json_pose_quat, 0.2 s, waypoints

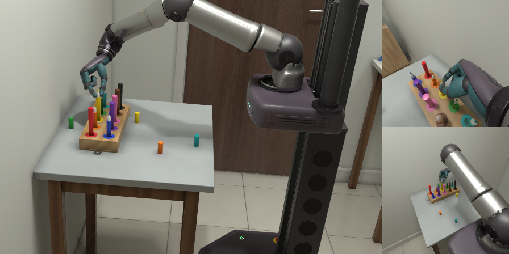R 645 -36 135, -29 52 -80, 86 51 2, 2, tips 15 34 124, 16 56 126, 6 44 67, -10 42 59, -22 40 54. Base. Camera 344 1515 790, -1 -90 -44, -100 -3 8
{"arm": {"position": [0.645, -0.036, 0.135], "rotation": [0.267, -0.468, -0.826, -0.165], "gripper": 0.002, "thumb": [0.015, 0.034, 0.124], "index": [0.016, 0.056, 0.126], "middle": [0.006, 0.044, 0.067], "ring": [-0.010, 0.042, 0.059], "little": [-0.022, 0.040, 0.054]}, "base": [0.000, 0.000, 0.000]}

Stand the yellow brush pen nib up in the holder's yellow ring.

{"arm": {"position": [0.645, -0.035, 0.129], "gripper": 0.000, "thumb": [0.016, 0.038, 0.123], "index": [0.017, 0.052, 0.124], "little": [-0.021, 0.041, 0.053]}}
